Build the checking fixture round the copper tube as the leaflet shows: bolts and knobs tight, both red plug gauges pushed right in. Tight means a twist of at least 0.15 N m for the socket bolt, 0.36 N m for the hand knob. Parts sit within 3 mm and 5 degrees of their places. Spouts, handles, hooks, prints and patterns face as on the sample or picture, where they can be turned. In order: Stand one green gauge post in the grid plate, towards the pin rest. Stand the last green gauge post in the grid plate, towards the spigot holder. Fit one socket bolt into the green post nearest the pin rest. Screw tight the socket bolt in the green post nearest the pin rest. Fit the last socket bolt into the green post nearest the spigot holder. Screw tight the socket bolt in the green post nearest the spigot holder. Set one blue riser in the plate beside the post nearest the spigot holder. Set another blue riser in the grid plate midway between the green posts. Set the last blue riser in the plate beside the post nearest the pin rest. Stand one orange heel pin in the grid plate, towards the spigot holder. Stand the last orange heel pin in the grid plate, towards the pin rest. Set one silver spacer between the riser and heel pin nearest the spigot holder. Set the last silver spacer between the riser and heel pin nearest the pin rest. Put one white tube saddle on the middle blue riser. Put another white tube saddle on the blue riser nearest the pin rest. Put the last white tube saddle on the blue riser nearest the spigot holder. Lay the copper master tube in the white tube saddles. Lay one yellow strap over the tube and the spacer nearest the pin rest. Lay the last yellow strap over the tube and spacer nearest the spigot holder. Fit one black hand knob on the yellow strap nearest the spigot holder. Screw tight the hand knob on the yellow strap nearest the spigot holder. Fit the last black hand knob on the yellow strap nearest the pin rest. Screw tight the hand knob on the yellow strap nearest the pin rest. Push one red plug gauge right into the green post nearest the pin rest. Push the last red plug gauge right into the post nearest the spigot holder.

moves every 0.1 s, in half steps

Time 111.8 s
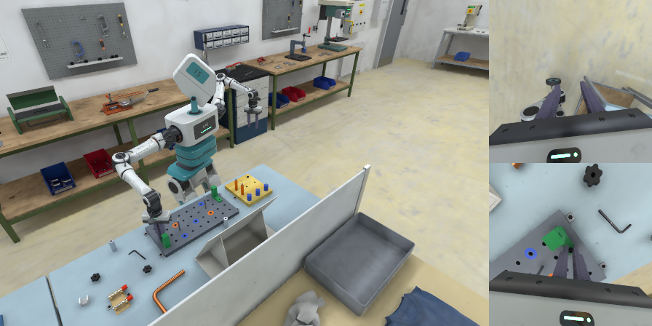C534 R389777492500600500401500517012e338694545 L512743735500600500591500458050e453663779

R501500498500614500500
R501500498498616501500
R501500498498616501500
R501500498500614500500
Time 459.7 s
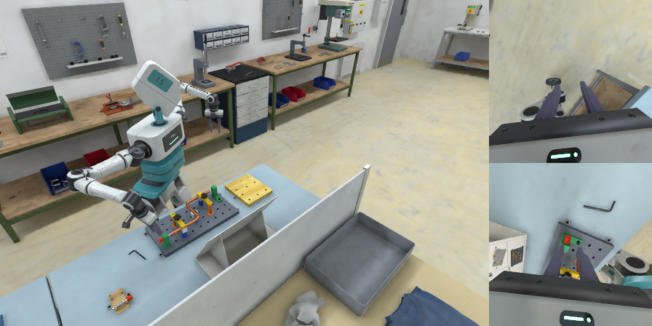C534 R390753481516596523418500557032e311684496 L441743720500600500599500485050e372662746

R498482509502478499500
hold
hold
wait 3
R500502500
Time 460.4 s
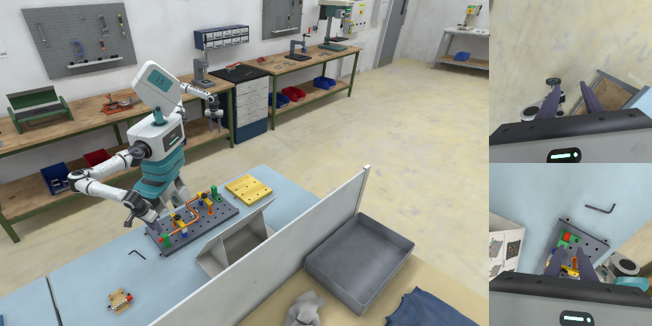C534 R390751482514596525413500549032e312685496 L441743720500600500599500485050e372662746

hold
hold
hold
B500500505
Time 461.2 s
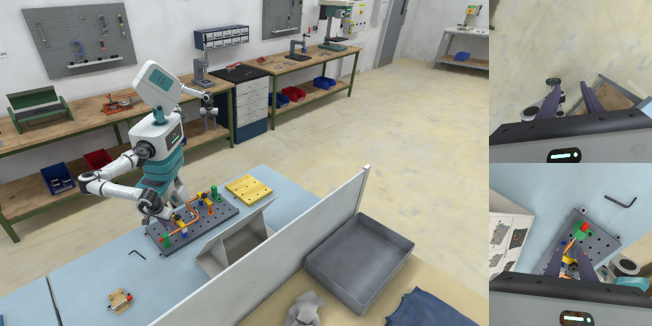C534 R407751488511596527407500538032e325685492 L429743729500600500600500497050e359662747

B500500556
R500500500 B500500546
B500500530
B500500512
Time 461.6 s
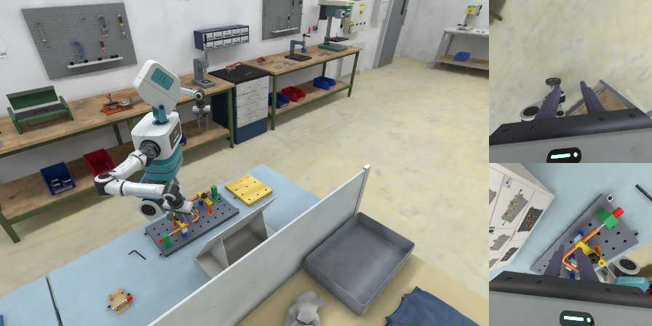C534 R424751495507596528403500526032e344685489 L415743738500600500600500509050e342662746

R498500499 L501500498
hold
hold
R500500500
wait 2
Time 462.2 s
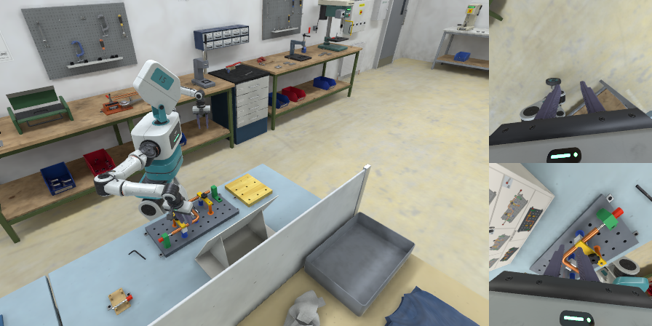C534 R423751495507596528404500526032e344685489 L416743737500600500600500509050e342662746

R491504477502482499510
R482508451504460499500
R472512425504442501500
R463516409504428501500
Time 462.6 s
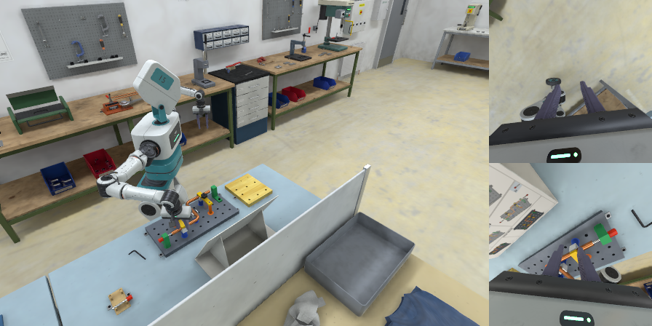C534 R420752487502595531400500507036e348687488 L416743737500600500600500509050e342662746

R459518401506420500500
R458518398505418503500
R457516402505418503500
R454516407504418505500
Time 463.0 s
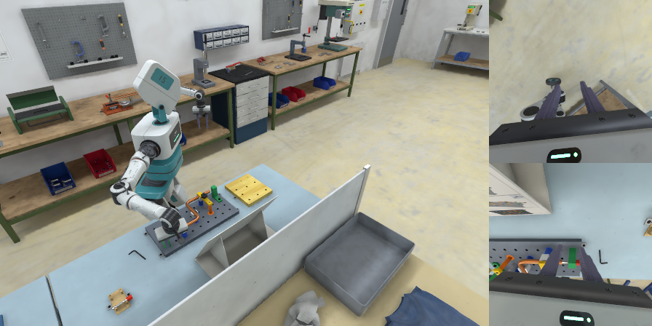C534 R410756463480593530418501443042e362696486 L416743737500600500600500509050e342662746

R451518410502418506500
R452518412502418506500e536510502
R451516416500418506500
R451514423500418506500
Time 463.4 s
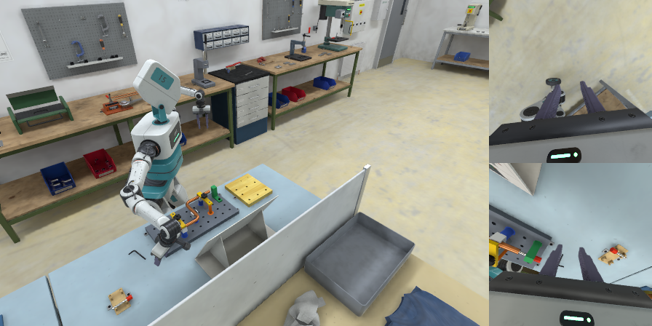C534 R399760445462591515465501406042e370700486 L416743737500600500600500509050e342661746

R448516430498418507500
R448514434498418507500
R444514443498418507500
R446516449497418505500e418458503
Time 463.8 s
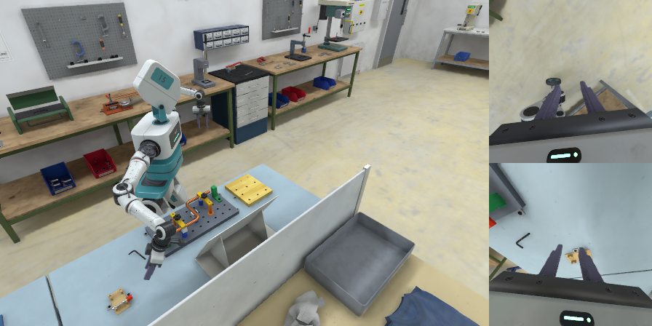C534 R388764430456589488527500404042e359695486 L416743737500600500600500509050e342662746

R449520452497420505500e418456511
R452524456497424505500e425458515
R463532465497440503500
R476536476498458501500
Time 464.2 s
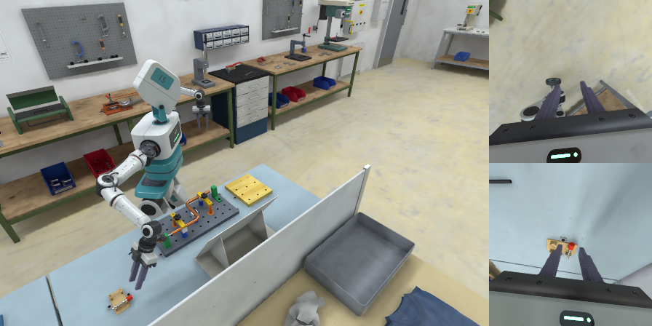C534 R378768422465587465570500429042e344686489 L416743737500600500600500509050e342662746

R490524488498478501500
R497508497
hold
hold
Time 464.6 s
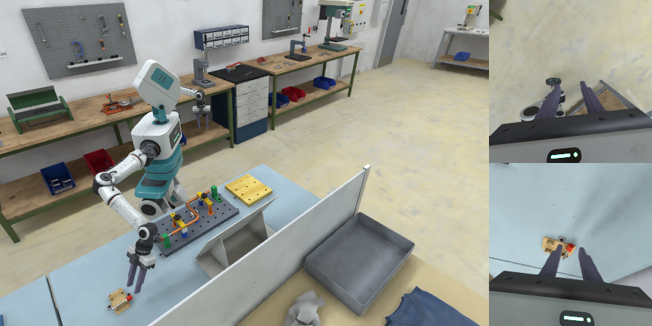C534 R376772419470586460580500440042e342685489 L416743737500600500600500509050e342662746

hold
hold
R498512494
R494524487
R489532484
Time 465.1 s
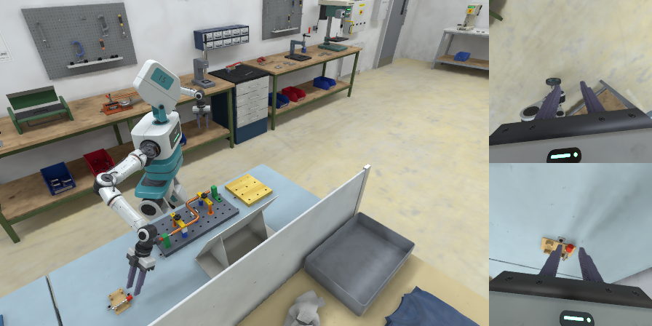C534 R375775418470586460580500439042e343686489 L416743737500600500600500509050e342662746

R489532484
R490526488
R493518491500500500460
R497510497500500500460
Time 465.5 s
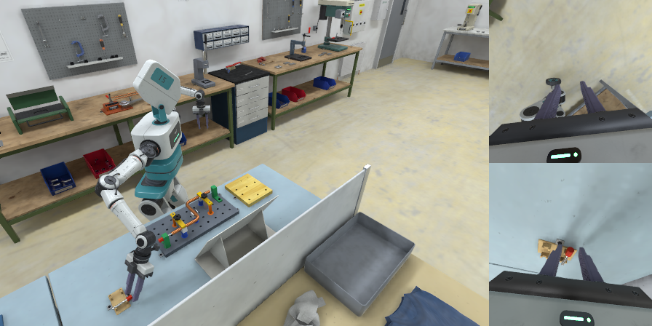C534 R373781415470587460580500439042e345687488 L416743737500600500600500509050e342662746

R500502500500500500460
hold
R500498500500500500460
R500500500
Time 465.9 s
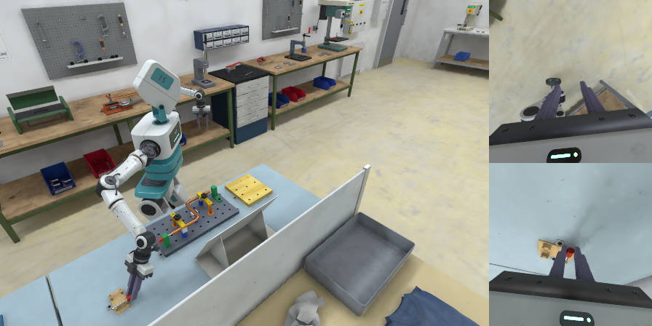C534 R373781415469587460579500439020e345687488 L416743737500600500600500509050e342662746

hold
hold
R505478503
R514458513
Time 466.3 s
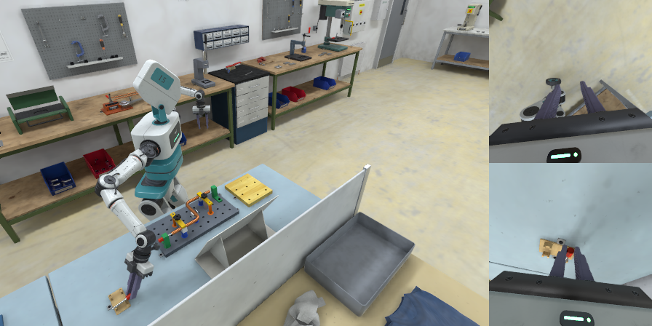C534 R373779416469586461579500439019e345687488 L416743737500600500600500509050e342662746

R542464544500496500500
R568482576500494500500
R577494592
R578500596500498500500
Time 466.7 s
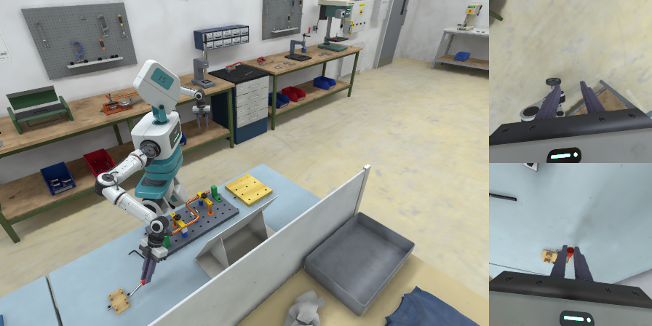C534 R388774433471587459581500441017e344685489 L416743737500600500600500509050e342662746

R580502598500496500500e524528491
R580502596501496502500e535532490
R580502596500496500500e545532489
R578502596500496500500
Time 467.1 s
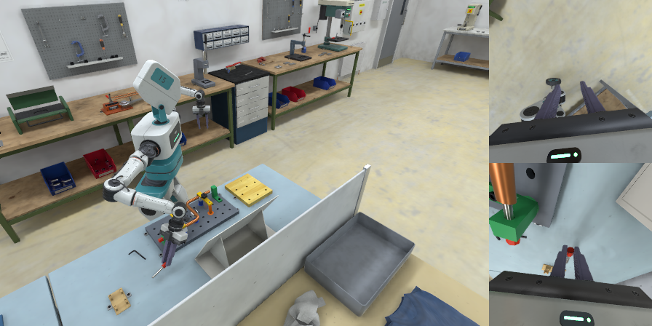C534 R405775454472586458583500444017e351691487 L416743737500600500600500509050e342662746

R580500596500496500500
R578500598502496501500
R578498598502494501500
R578496598500494500500
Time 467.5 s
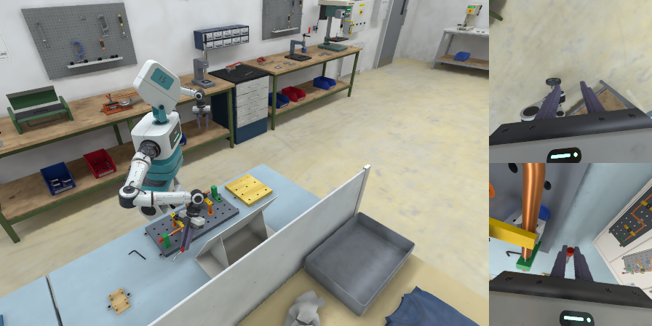C534 R422774476473586458585501447017e367700486 L416743737500600500600500509050e342662746

R578496598499496498500
R578496596500496500500
R578494596502496499500
R578494598502494499500e600508536
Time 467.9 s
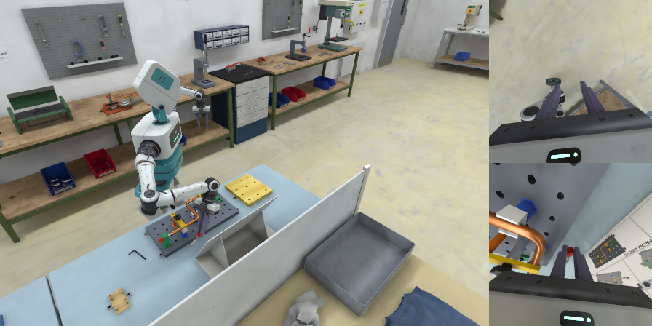C534 R440773498475587457586500450017e387710491 L416743737500600500600500509050e342662746

R577494601502494499500e604484543
R578492598501496498500e602468550
R576494599502496499500e598462559
R576492599502494499500e595452568
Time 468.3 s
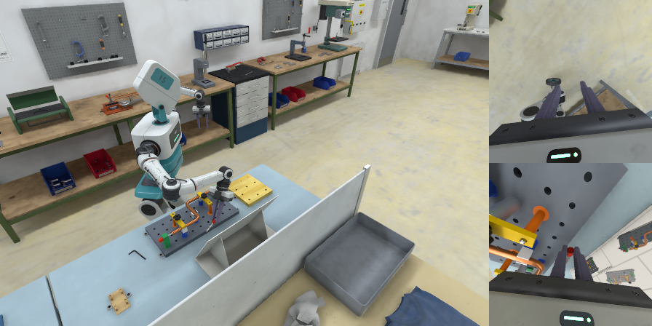C534 R454772517476587457588501452017e410704502 L416743737500600500600500509050e342662746

R571492602e589448578
R566492606e582448591 Le500500500
R557490611501504498500e575452601
R548490615499510498500e561464605
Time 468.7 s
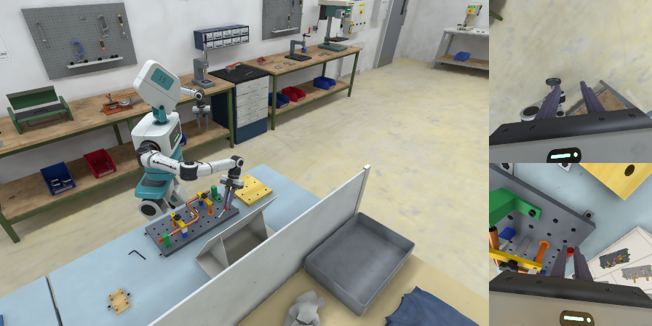C534 R470770543476587457587500451017e429693523 L416743737500600500600500509050e342662746

R532490620500514500500e551484606
R521488623500518500500e541496605
R507488625500524500500e529496602
R495488626500528500500e520496598
